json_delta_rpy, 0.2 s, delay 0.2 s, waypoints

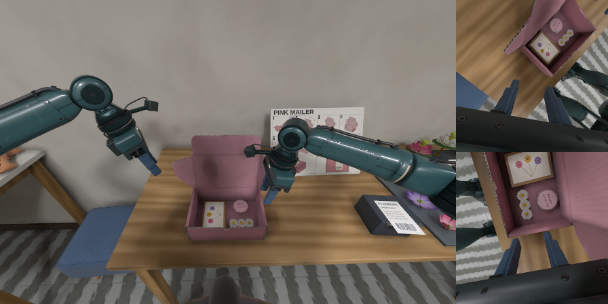R 451 -121 154, 0 17 -99, 100 0 0, 40. L 466 192 256, 6 -30 -95, -86 -50 10, 44. Base. Camera 116 -2 559, 80 -1 -60, -2 -100 0

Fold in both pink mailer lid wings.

{"right": {"position": {"x": 47.2, "y": -80.1, "z": 32.8}, "rotation": {"roll": 14.9, "pitch": 0.1, "yaw": 0.0}}, "left": {"position": {"x": 71.1, "y": -54.0, "z": 29.6}, "rotation": {"roll": -7.8, "pitch": -9.5, "yaw": -25.8}}, "base": {"forward": 0.4, "left": 0.1, "turn_left": 0.0}}
